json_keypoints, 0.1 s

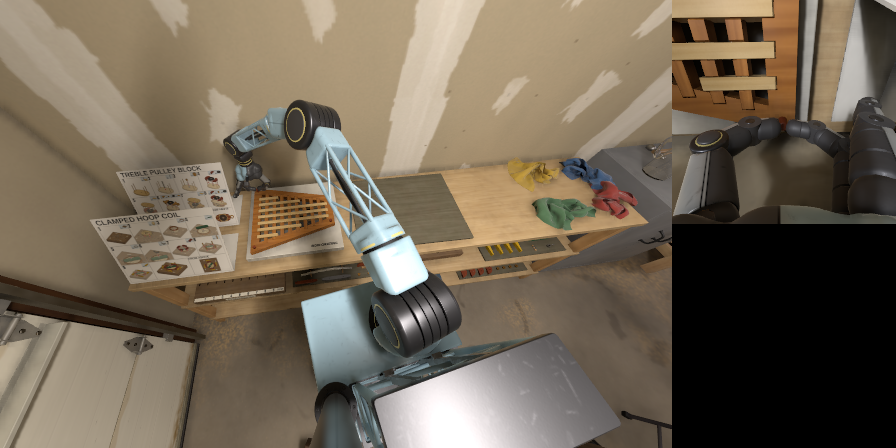R 844 360 69, 0 2 -100, 20 98 2, 5, tips 0 -16 157, 30 103 173, 0 13 160, -30 97 175. Base. Head -16 57. Camera 6 184 931, 52 -15 -84, -27 -96 0
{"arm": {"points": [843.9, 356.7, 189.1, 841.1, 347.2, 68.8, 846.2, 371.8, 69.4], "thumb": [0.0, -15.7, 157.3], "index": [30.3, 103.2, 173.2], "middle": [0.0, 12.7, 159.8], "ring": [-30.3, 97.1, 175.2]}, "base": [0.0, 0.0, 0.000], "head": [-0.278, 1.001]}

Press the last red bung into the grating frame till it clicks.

{"arm": {"points": [843.9, 355.0, 180.9, 841.1, 348.0, 60.7, 845.2, 367.5, 61.1], "thumb": [0.0, 0.2, 147.2], "index": [30.3, 109.0, 169.4], "middle": [0.0, -13.3, 141.9], "ring": [-30.3, 96.8, 175.1]}}
